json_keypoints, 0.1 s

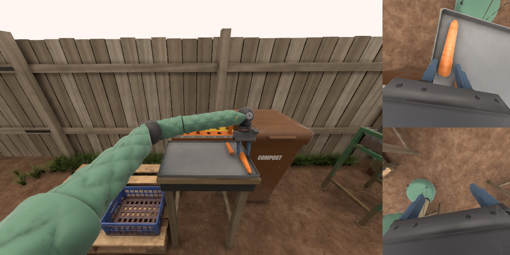R 426 -606 294, 0 0 -100, 0 -100 0, 110. L 760 -148 45, -35 -7 -93, -21 98 0, 42. Base. Head 12 27. Camera 149 14 500, 87 19 -46, 21 -98 -1
{"right": {"points": [425.9, -606.1, 414.1, 425.7, -540.9, 294.2, 425.7, -670.9, 293.9]}, "left": {"points": [802.6, -139.2, 156.9, 754.1, -117.6, 44.9, 766.8, -177.9, 44.8]}, "base": [0.0, 0.0, 0.000], "head": [0.213, 0.473]}

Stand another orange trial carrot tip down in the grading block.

{"right": {"points": [426.1, -606.0, 414.1, 425.9, -540.8, 294.2, 425.8, -670.8, 294.0]}, "left": {"points": [803.2, -139.0, 139.2, 755.0, -117.4, 27.2, 767.6, -177.7, 27.1]}}
